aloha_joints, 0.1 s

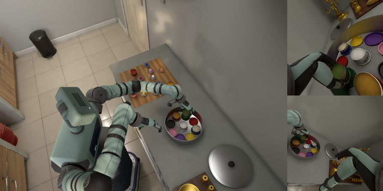R joints 144 46 -88 109 -110 97 -117, 405 21 367, 0 0 -100, 100 0 0, 81, tips 13 -10 103, 18 89 104, 3 90 105. L joints 48 47 -20 83 81 -83 22, 618 283 69, 0 0 -100, -91 42 0, 46, tips 12 -10 104, 17 -68 105, 3 -68 105. Torso joints 229. Base. Camera 489 -365 1232, -12 55 -82, 99 8 -9
[0.838, 0.822, -0.349, 1.446, 1.413, -1.447, 0.381, 0.57, 0.012, -0.010, 0.104, 0.017, -0.068, 0.105, 0.003, -0.068, 0.105, 2.505, 0.799, -1.541, 1.897, -1.921, 1.697, -2.044, 1.00, 0.013, -0.010, 0.103, 0.018, 0.089, 0.104, 0.003, 0.090, 0.105, 0.229, 0.000, 0.000, 0.000]

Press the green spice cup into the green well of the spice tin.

[0.815, 0.803, -0.354, 1.424, 1.381, -1.402, 0.346, 0.38, 0.013, -0.024, 0.103, 0.017, -0.057, 0.104, 0.003, -0.063, 0.104, 2.505, 0.799, -1.541, 1.898, -1.921, 1.697, -2.044, 1.00, 0.013, -0.010, 0.103, 0.018, 0.089, 0.104, 0.003, 0.090, 0.105, 0.229, 0.000, 0.000, 0.000]
